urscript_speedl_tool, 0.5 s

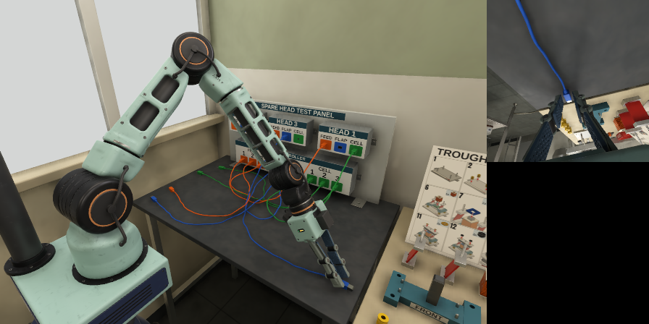R 219 539 492, 44 82 -35, 61 1 79, 25. Base. Camera 570, -1 41 91, 100 3 0

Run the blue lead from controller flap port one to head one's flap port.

speedl(in_tool([0.009, -0.001, 0.014, 0.00, 0.01, 0.00]), a=5)
rq_move(228)
set_base([0.000, 0.000, 0.000])
